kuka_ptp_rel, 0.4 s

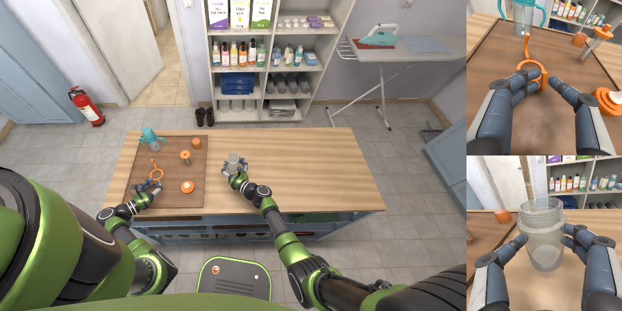R joints -26 3 66 102 -37 -14, 586 86 77, 90 36 -22, 37 -93 0, 51, tips 0 -34 145, 12 33 146, -12 34 146. L joints 63 -5 76 74 -98 1, 436 434 53, 91 -1 -41, 6 -99 15, 13, tips 0 15 146, 12 -15 147, -12 -16 146. Torso joints 775. Base. Camera 101 12 907, 53 8 -84, 15 -99 0

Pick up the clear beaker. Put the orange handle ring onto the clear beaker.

R: GRIP(36.3)
L: PTP_REL {A1 0.15, A2 0.07, A3 -0.08, A4 -0.05, A5 -0.13, A6 -0.05}
L: GRIP(0.0)
L: SET_thumb({thumb_x 0.0, thumb_y -2.7, thumb_z -0.3})
L: SET_index({index_x 0.0, index_y 1.8, index_z -0.2})
L: SET_middle({middle_x 0.0, middle_y 4.2, middle_z 0.1})
